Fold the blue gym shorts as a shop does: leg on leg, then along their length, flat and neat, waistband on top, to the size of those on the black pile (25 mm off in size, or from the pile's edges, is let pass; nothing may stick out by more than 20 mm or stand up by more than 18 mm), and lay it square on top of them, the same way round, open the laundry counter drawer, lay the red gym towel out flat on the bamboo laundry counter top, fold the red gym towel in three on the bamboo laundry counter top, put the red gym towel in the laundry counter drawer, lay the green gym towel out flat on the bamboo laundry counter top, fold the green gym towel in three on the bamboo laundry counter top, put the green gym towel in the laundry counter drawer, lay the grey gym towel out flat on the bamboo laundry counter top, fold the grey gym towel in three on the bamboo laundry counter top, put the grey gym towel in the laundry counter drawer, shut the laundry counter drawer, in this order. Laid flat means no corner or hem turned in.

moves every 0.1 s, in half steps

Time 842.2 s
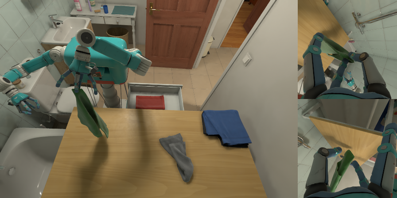C555 R326704366560570462562488577041t500473623i596500609m500527623r406500610e269699446 L428624349477574437518440422001t500512624i575500622m500498624r425500622e494630397

L530496505506484512500
L528498505508482512500
L528500503508482514500e524496509
L526500503508482514500e526490513
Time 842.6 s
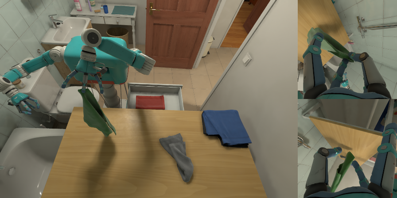C555 R326704366560570462562488577041t500473623i596500609m500527623r406500610e269699446 L434625349478576438534447422001t500512624i575500622m500498624r425500622e499630399

L522498505508482514500e520494511
L518498503508480514500
L516502502508480514500
L516504502510480512500
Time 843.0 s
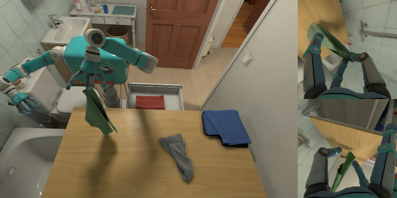C555 R326704366560570462562488577041t500473623i596500609m500527623r406500610e269700446 L438625350479577440551457426001t500512624i575500622m500498624r425500622e502630400

L516508504512480512500
L514512504510478514500e514498506
L512514504510478514500e518496509
L510516504510478514500e514500506
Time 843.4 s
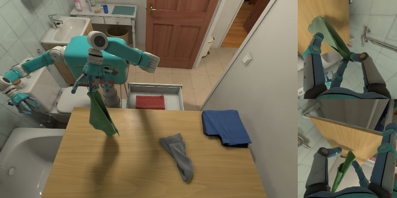C555 R326704366560570462562488577041t500473623i596500609m500527623r406500610e269699446 L441629350481580444566469432000t500512623i575500622m500498624r425500622e505629401

L508518504512478514500
L504520502512480512500
L500522502510482512500
L492526504510484512500
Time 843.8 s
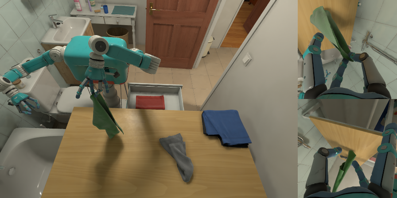C555 R326704366560570462562488577041t500473623i596500609m500527623r406500610e269699446 L442634350481583448578481441000t500512623i575500622m500498624r425500622e506631401

L482528507510484514500
L470530505510486512500
L462534505510486512500
L456536505508486512500
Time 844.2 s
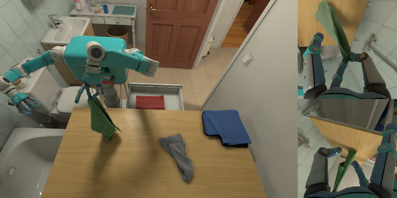C555 R326704366560570462562488577041t500473623i596500609m500527623r406500610e269699446 L435642351479585452586493449000t500512623i575500622m500498624r425500622e505634398

L454536505508486512500
L454534505510488512500
L456532505510488512500
L458532505508488512500
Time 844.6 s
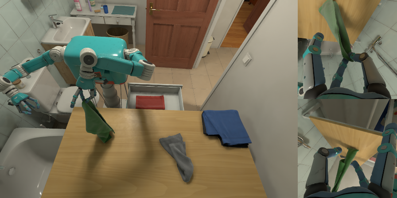C555 R326704366560570462562488577041t500473623i596500609m500527623r406500610e269699446 L425650352476587456590504458000t500512623i575500622m500498624r425500622e500637395

L462530505506490510500
L466528505506492508500
L466526505506494506500
L466524505506494506500
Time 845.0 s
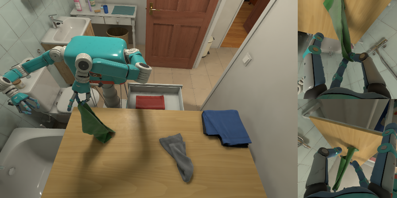C555 R326704366560570462562488577041t500473623i596500609m500527623r406500610e269699446 L417657353473587459592511463000t500511623i575500622m500498624r425500622e495640392

L468524503506494506500
L470524503504494506500
L470522505504494506500
L472520505504496504500
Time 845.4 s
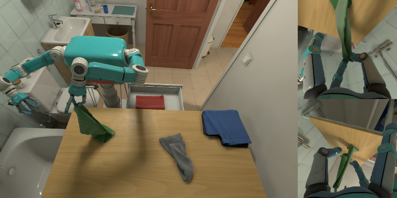C555 R326704366560570462562488577041t500473623i596500609m500527623r406500610e269699446 L410663353472588461593516468000t500511623i575500622m500498624r425500622e491643390

L474518505504496504500
L474518505504494506500
L474516503504494506500
L478514503504496504500
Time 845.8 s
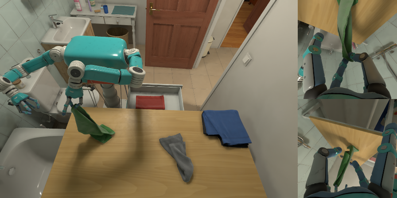C555 R326704366560570462562488577041t500473623i596500609m500527623r406500610e269699446 L404667354470588463594520472000t500511623i575500622m500498624r425500622e487645389

L488508502
hold
hold
hold
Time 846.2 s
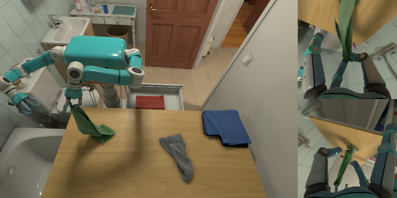C555 R326704366560570462562488577041t500473623i596500609m500527623r406500610e269699446 L403668354470588464594521473000t500511623i575500622m500498624r425500622e486646389

E500501
E500513
E500531
E500543
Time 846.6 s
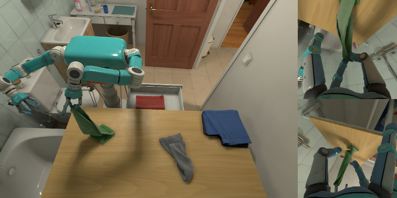C555 R326704366560570462562488577041t500473623i596500609m500527623r406500610e269699446 L403668354470588464594521473000t500511623i575500622m500498624r425500622e486646389

E500537
hold
hold
hold
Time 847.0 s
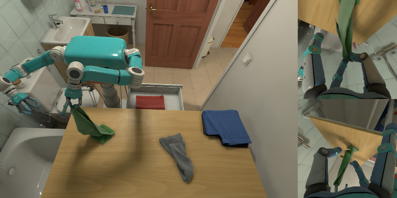C555 R326704366560570462562488577041t500473623i596500609m500527623r406500610e269699446 L403668354470588464594521473000t500511623i575500622m500498624r425500622e486646389

hold
hold
hold
hold
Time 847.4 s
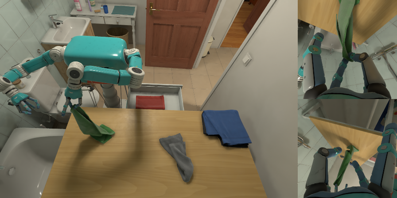C555 R326704366560570462562488577041t500473623i596500609m500527623r406500610e269699446 L403668354470588464594521473000t500511623i575500622m500498624r425500622e486646389

hold
hold
hold
hold
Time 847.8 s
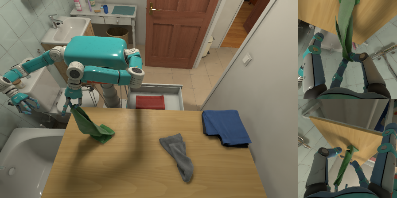C555 R326704366560570462562488577041t500473623i596500609m500527623r406500610e269699446 L403668354470588464594521473000t500511623i575500622m500498624r425500622e486646389

hold
hold
hold
hold
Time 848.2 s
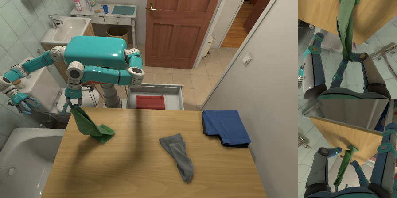C555 R326704366560570462562488577041t500473623i596500609m500527623r406500610e269699446 L403668354470588464594521473000t500511623i575500622m500498624r425500622e486646389

hold
hold
hold
hold
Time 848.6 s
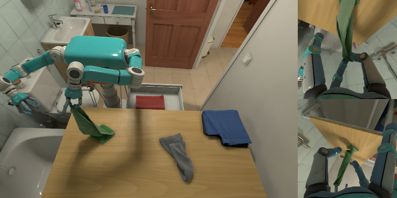C555 R326704366560570462562488577041t500473623i596500609m500527623r406500610e269699446 L403668354470588464594521473000t500511623i575500622m500498624r425500622e486646389

hold
hold
hold
R502498502 L498498502
R510502508500504502500 L492498502500502500500
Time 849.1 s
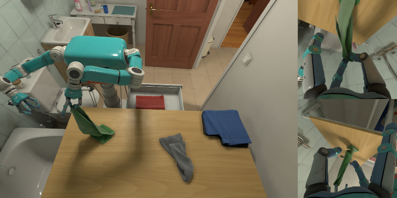C555 R327704366560571462563488577041t500473623i596500609m500527623r406500610e269699446 L403668354470588464594521472000t500511623i575500622m500498624r425500622e486646389

R518508511500508502500 L484500502498504498500
R522510515498512500500 L476502503498504498500
R527512519498514500500 L472502503498506500500
R529514519498514502500 L470502503496506500500
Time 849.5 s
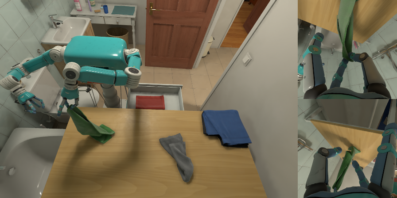C555 R332707369555571456570490571041t500473623i596500609m500527623r406500610e269701449 L398669354469588464593520468000t500511623i575500622m500498624r425500622e482646388

R531516519498514502500 L470502501496506498500
R533518521498516502500 L470502501496506498500
R533518521498516502500 L468504503496508498500
R533516521498516502500 L468504501496508500500
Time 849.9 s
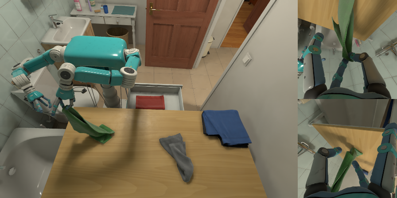C555 R338711373549571450577492563041t500473623i596500609m500527623r406500610e269702451 L392670354469587463592518464000t500511623i575500622m500498624r425500622e476646388

R533514521498516502500 L468504501498506500500
R529514519498516502500 L472502501498506498500
R527514517498514502500 L472502503496506498500
R525512517498512500500 L476502503496506500500
